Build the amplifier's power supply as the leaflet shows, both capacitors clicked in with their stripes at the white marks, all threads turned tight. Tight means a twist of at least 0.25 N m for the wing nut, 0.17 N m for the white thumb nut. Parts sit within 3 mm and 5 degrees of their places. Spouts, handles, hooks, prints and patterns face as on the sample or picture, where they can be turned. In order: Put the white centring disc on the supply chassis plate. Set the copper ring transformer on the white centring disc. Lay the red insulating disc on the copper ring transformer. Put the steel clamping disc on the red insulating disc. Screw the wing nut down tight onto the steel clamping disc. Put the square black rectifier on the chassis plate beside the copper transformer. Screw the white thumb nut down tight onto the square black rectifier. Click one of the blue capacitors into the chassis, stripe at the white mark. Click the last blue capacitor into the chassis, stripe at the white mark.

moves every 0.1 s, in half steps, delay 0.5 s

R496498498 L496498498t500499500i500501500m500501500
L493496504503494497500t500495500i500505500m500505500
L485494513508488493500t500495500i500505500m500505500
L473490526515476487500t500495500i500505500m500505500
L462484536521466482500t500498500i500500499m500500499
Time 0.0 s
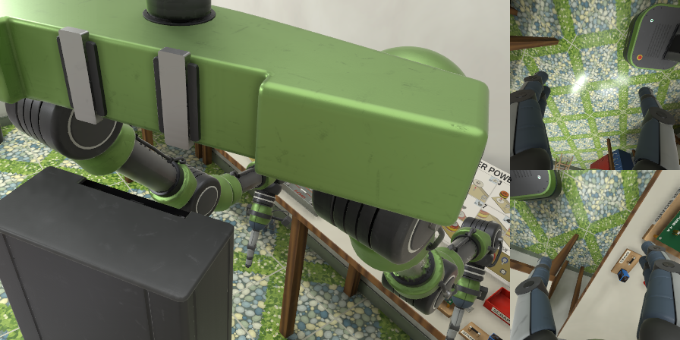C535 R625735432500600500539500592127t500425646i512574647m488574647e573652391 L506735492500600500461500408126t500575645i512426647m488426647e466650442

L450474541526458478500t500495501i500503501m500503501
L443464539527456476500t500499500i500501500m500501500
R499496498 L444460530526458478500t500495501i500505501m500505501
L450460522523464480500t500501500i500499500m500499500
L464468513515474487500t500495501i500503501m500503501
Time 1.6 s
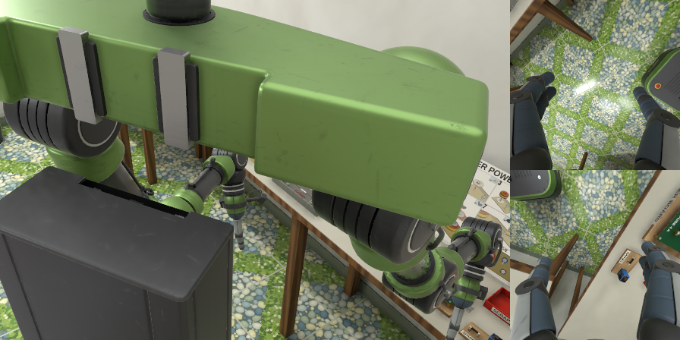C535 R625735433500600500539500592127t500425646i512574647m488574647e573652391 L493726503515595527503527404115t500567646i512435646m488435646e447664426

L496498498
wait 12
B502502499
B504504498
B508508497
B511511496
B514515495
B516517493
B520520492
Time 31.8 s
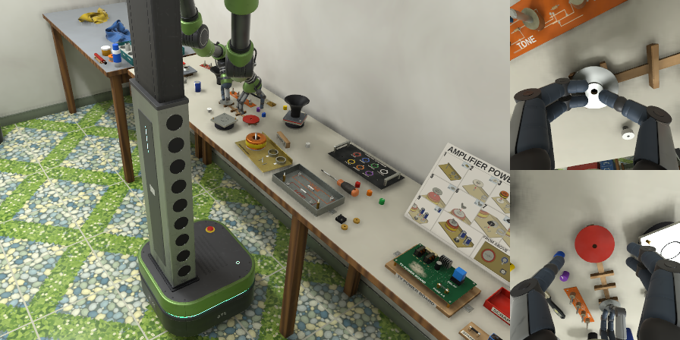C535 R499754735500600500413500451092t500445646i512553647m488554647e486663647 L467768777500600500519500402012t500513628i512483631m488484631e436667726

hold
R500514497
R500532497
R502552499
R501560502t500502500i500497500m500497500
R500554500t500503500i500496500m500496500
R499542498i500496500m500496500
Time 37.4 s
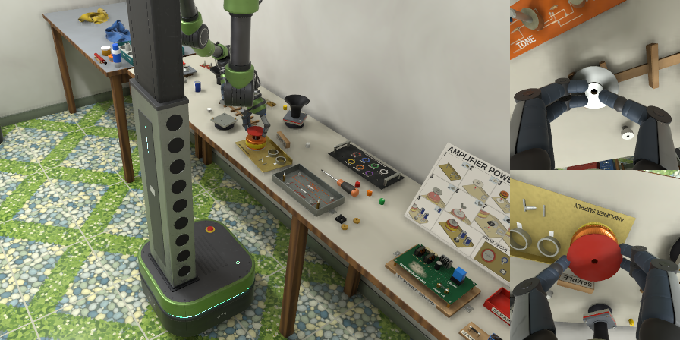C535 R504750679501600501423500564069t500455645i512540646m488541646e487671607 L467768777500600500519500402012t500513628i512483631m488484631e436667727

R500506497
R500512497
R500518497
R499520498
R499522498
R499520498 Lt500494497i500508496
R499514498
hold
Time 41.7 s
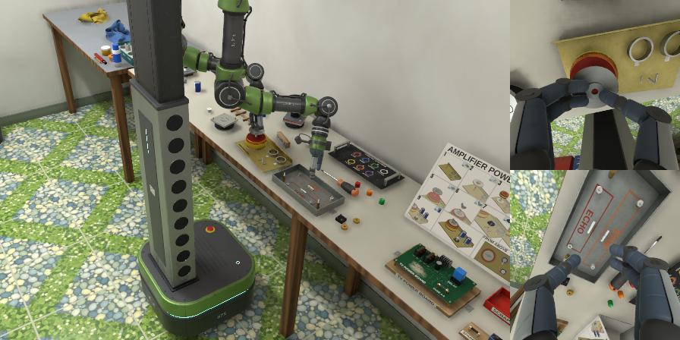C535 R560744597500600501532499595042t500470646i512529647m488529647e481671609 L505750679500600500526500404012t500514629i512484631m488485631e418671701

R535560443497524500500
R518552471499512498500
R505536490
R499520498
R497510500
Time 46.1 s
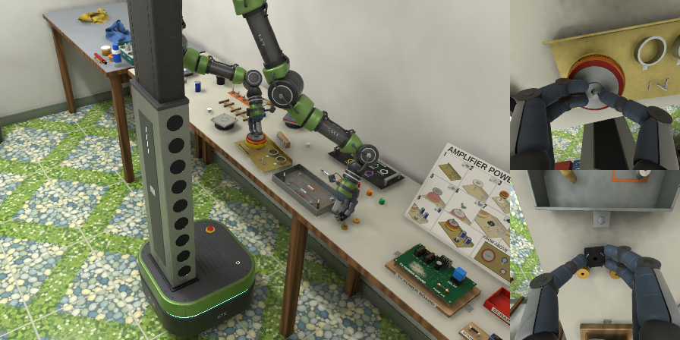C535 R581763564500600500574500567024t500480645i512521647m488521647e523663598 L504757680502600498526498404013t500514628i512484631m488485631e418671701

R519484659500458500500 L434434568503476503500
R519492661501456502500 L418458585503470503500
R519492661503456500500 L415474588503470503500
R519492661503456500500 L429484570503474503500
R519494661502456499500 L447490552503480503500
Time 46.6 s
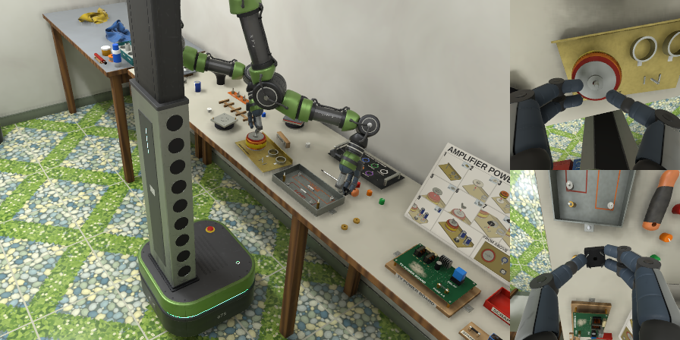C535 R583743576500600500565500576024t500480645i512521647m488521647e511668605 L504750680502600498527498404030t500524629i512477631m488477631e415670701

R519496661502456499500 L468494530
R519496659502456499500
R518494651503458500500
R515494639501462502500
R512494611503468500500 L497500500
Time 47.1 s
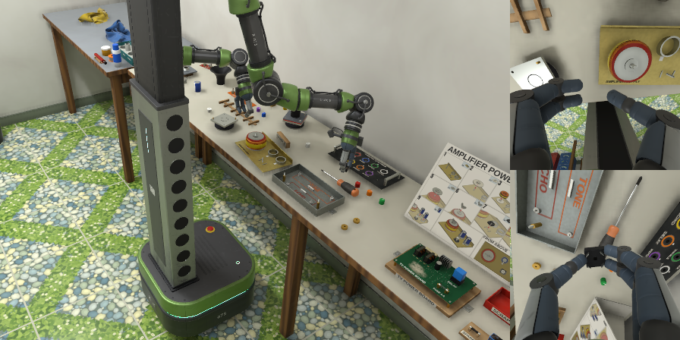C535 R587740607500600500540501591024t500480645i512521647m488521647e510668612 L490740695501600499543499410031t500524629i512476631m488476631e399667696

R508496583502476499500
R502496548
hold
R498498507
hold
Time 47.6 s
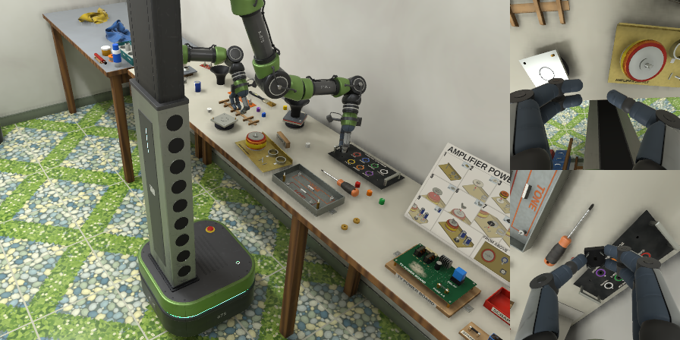C535 R591740638500600499512501599024t500480645i512521647m488521647e516666622 L486740699500600500548500412031t500524629i512476631m488476631e396666693

hold
hold
hold
R499498498
R500498497 L499500498
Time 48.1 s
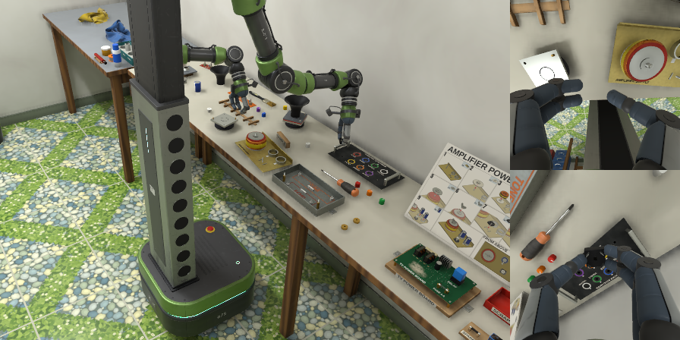C535 R592739650500600500501500600024t500480645i512521647m488521647e518664626 L486740699500600500548500412031t500524629i512476631m488476631e396666693

hold
R500500497
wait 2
Rt500512496i500489496m500489496
hold
Lt500503503i500498502m500498502
Lt500514511i500488510m500488510
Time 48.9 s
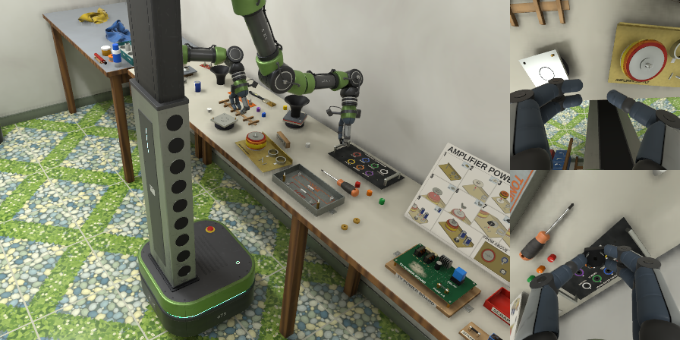C535 R592739649500600500502500600024t500480645i512521647m488521647e518664626 L486740699500600500548500412031t500524629i512476631m488476631e396666694

Lt500531517i500469516m500469516
Lt500541513i500462514m500462514
Lt500534505i500468506m500468506
Lt500520499i500481500m500481500
Lt500509499i500489499m500489499
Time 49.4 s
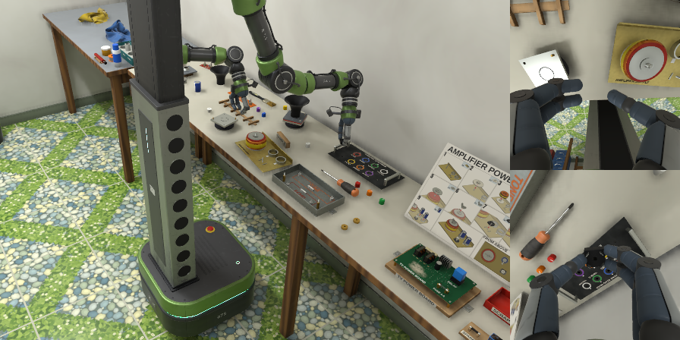C535 R592739649500600500502500600024t500480645i512520646m488520646e518664626 L486740699500600500548500412034t500526631i512475632m488475632e396666694

Li500494499m500494499
hold
B498503496
B493511486
B485523472
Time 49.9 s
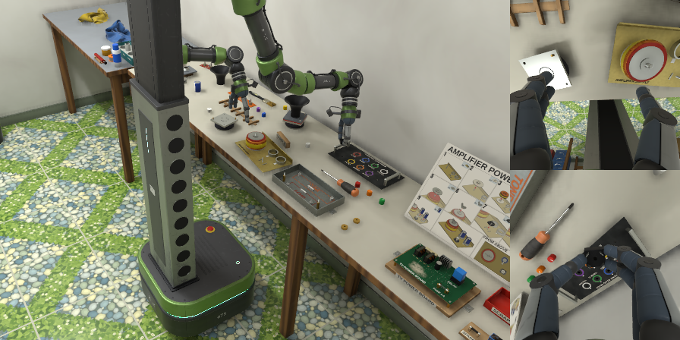C535 R592739649500600500502500600024t500480645i512520646m488520646e518664626 L486740699500600500548500412125t500573646i512430648m488431647e396666694

R492494499500500500500 B478535457
B472546445
R487492503 B469553437
B467556434
B468554434
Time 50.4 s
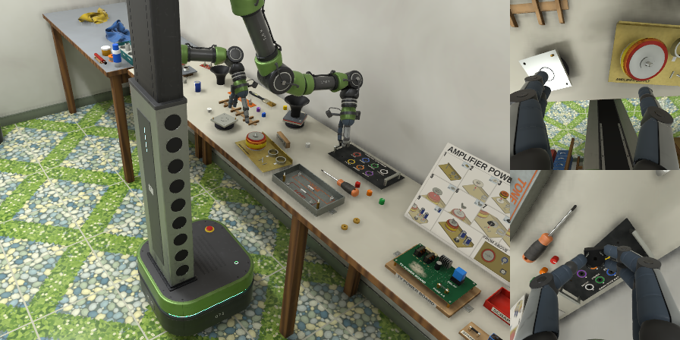C535 R590740646500600500504500600024t500480645i512520646m488520646e516664626 L486740699500600501545501411126t500575646i512426647m488426647e395666695

B470550438
B474543447
B480534459
B487522473
B494509487
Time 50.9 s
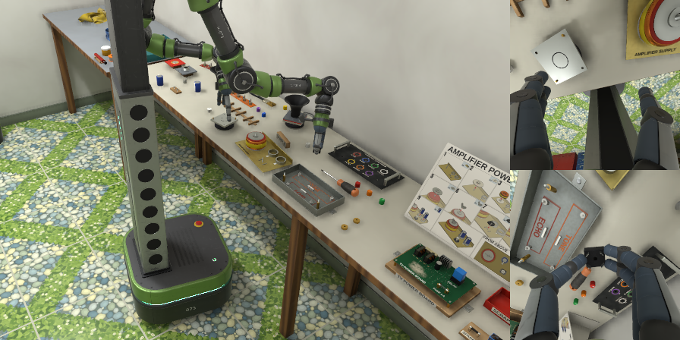C535 R560739629500600500525500597024t500480645i512520646m488520646e487664624 L468740702500600500526500403126t500575646i512426647m488426647e381666715

hold
L505500493
hold
hold
hold
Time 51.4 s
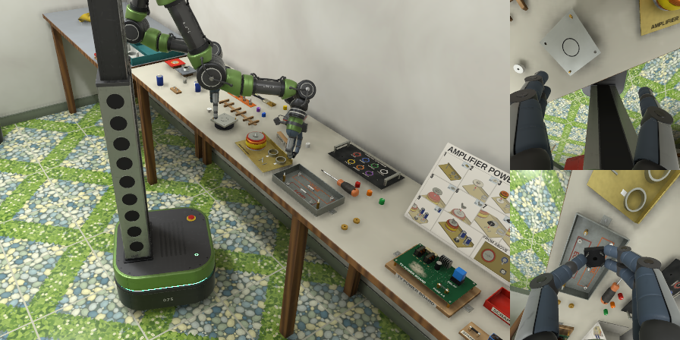C535 R538739621500600500539500592024t500480645i512520646m488520646e463664627 L459740707500600500511500401126t500575646i512426647m488426647e374666735

hold
hold
hold
hold
L507502508500498500500t500496500i500504500m500504500
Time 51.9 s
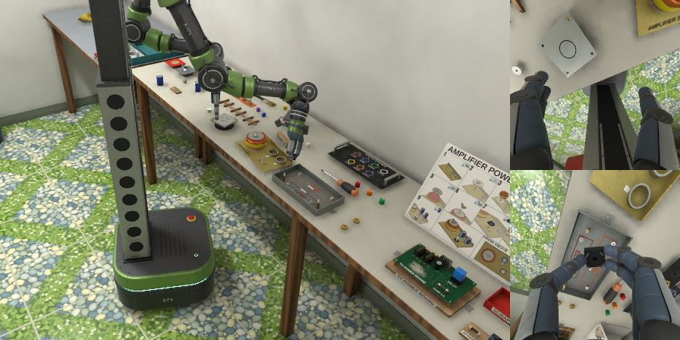C535 R539740619500600500539500592024t500480645i512520646m488520646e462664627 L460740705500600501511501401126t500575646i512426647m488426647e374666735

L513502518500494500500t500488500i500512500m500512500
L520504533500490500500m500511500
L527506540502486499500t500490499i500510499m500510499
L535508552502484499500t500490499i500510499m500510499
L538508562503482500500t500489500i500511500m500511500
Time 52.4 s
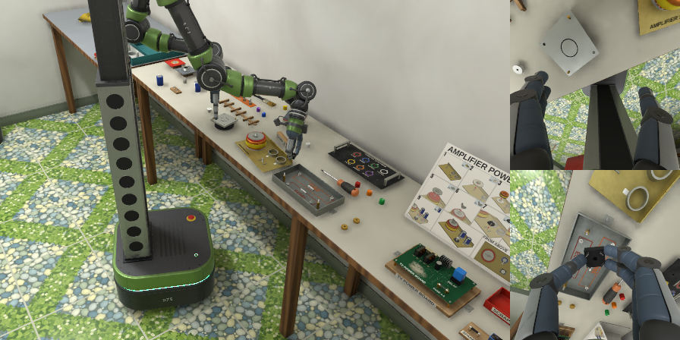C535 R539740620500600500539500592024t500480645i512520646m488520646e462664627 L459740706500600500511500401126t500575646i512426647m488426647e374666735

L540508574503480500500t500488500i500512500m500512500
L541508584503478500500t500488500i500512500m500512500
L537510595503476500500t500489500i500512500m500512500
L535510604503474500500t500488500i500512500m500512500
L529510615503472500500t500488500i500512500m500512500
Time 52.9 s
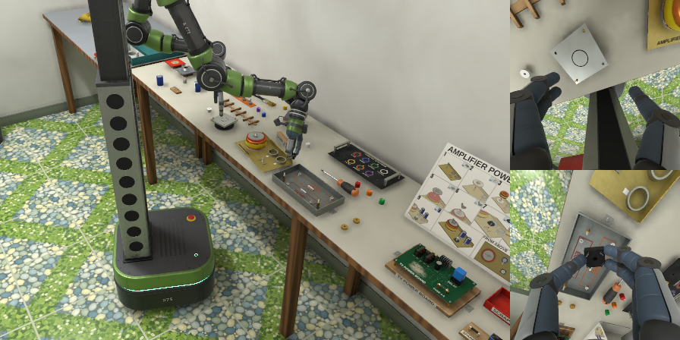C535 R538739620500600500539500592024t500480645i512520646m488520646e462664627 L464741713500600501519501402097t500558646i512444647m488444646e376667732

L526508624503470500500t500488500i500512500m500512500
L516508634503468500500t500488500i500512500m500512500
L509508641503468500500t500497500i500502500m500502500
L497506649503468500500t500493498i500506499m500505499
Rt500511497i500489496m500489496 L484506652501468502500t500498500i500501500m500501500
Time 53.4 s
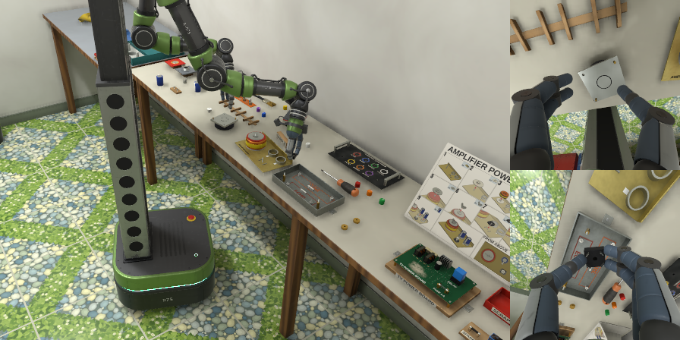C535 R539739620500600500539500592024t500480645i512520646m488520646e462664627 L473743731500600502534502406061t500540646i512462647m488462647e384669726

L469504657501466502500t500494499i500505499m500505499
L457502657501466502500t500499500i500502500m500502500
L444500655501466502500t500497500i500503500m500502500
L431500653501466502500t500493498i500506499m500506499
L419498648503466500500t500499500i500501500m500501500
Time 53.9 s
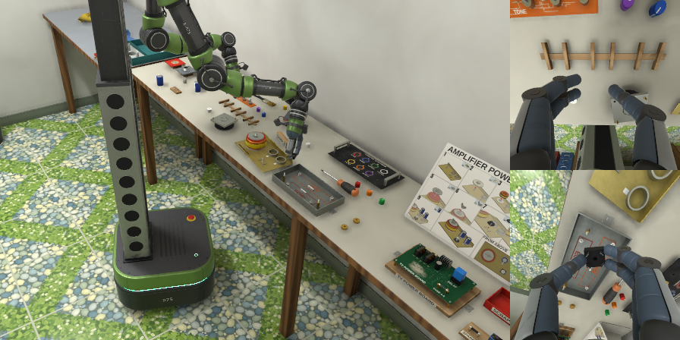C535 R539739620500600500539500592024t500480645i512520646m488520646e462664627 L475745758499600502554502416037t500527645i512473646m488473646e394670725

L408496641502468499500t500503501i500499501
L399494631500468500500i500497501m500498501
L391494621500468500500
L385494611501470502500i500499500
L381492601501472502500
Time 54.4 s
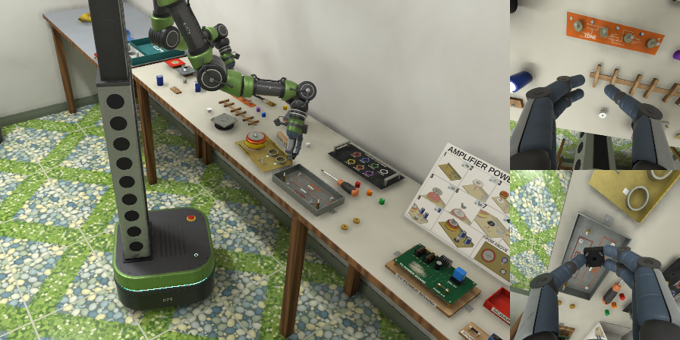C535 R539739620500600500539500592024t500479646i512520646m488520646e462664627 L466746789498600501572502430026t500521644i512478646m488478646e404671731

L379492587500474500500
L381492577500474500500
L385492563500476500500
L390492553500478500500
L399490543500480500500
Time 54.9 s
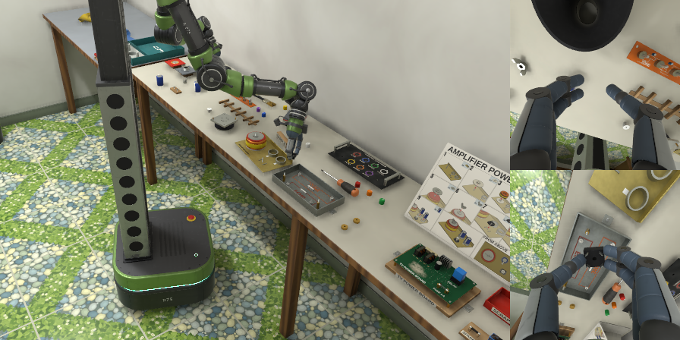C535 R538739620500600500539500592024t500479646i512520646m488520646e462664627 L445745814499600500585501448032t500525646i512476647m488476647e407670741

L408492535500482500500
L424492526500486500500
L438496520500488500500
L460508511
L477526504
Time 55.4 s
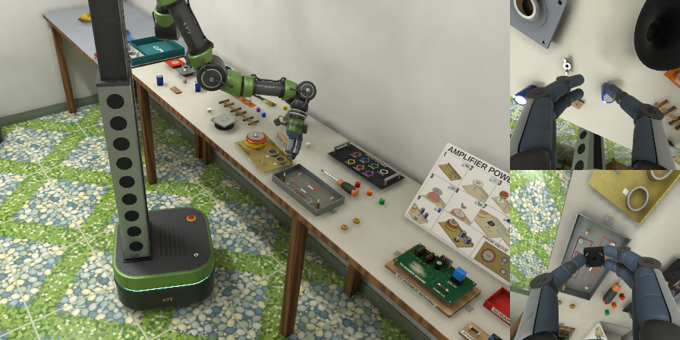C535 R538739620500600500539500592024t500479646i512520646m488520646e462664627 L422744828500600500593500463032t500525646i512476647m488476647e405669750

Rt500513496i500490497m500490497 L492552499
L497568500
L499564498
L499550498
L499532496
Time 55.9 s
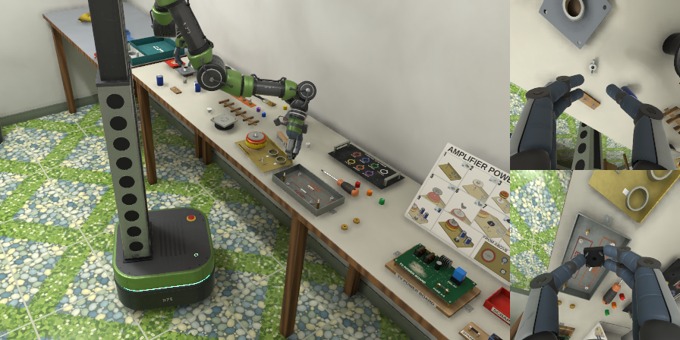C535 R538739620500600500539500592024t500479646i512520646m488520646e462664627 L409743833500600500596499471032t500525646i512476647m488476647e401668755

L499518498
L499510498
hold
hold
hold
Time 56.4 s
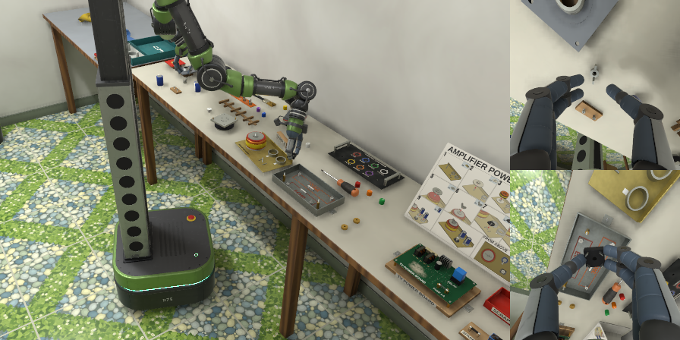C535 R539739620500600500539500592024t500479645i512520646m488520646e462664627 L409755833500600499596500471032t500525646i512476647m488476647e401667759

hold
hold
hold
L499498496
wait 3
L497512500502506499500
L497528500503510500500
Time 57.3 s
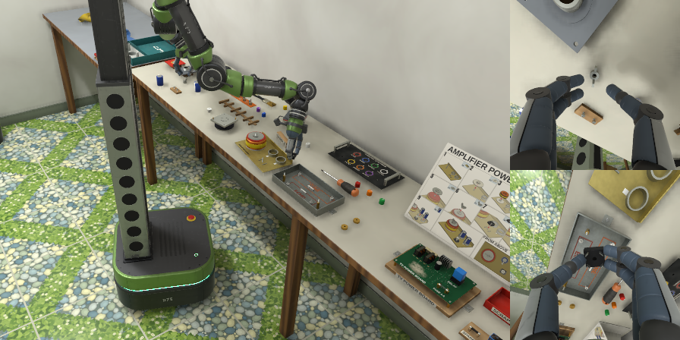C535 R538739620500600500539500592024t500479645i512520646m488520646e462664627 L409757833500600500596500471032t500525646i512476647m488476647e400666760

L497544500501512502500
L497554500t500496500i500505500m500504500
L498550501500506500500t500495500m500505500
L499540498t500495500i500505500m500505500
L499522498t500495500i500505500m500505500
Lt500495500i500505500m500505500
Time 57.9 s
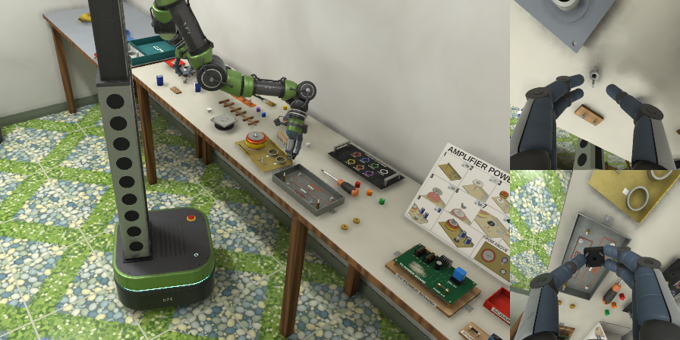C535 R538739620500600500539500592024t500479646i512520646m488520646e462664627 L409759833500600500595500469032t500525646i512476647m488476647e400666761

Lt500495500i500505500m500505500
Lt500495500i500505500m500505500
Lt500495500i500505500m500505500
Lt500497500i500503500m500505500
Lt500500499i500500499m500505500
